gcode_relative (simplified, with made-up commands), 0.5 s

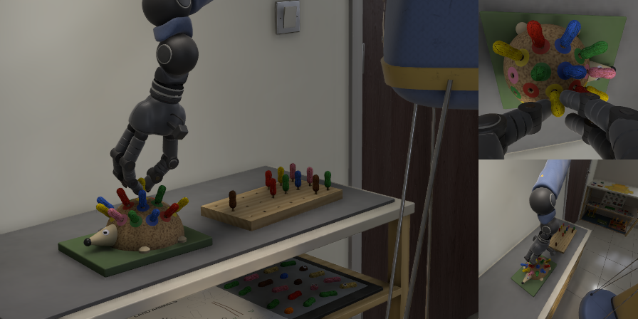R 675 -222 940, 35 -2 -94, 58 79 20, 10, tips 0 -18 177, 15 11 177, -15 20 178. Base. Camera 55 1146 1357, 28 -93 -25, -96 -28 -3

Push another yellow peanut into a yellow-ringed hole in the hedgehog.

G91 G1 X-0.5 Y-0.2 Z1.3 A0.0 B0.0 C0.0 S15.1
M100 (thumb) 0.0 -5.0 0.6
M100 (index) 0.0 13.5 3.3
M100 (middle) 0.0 2.7 0.0
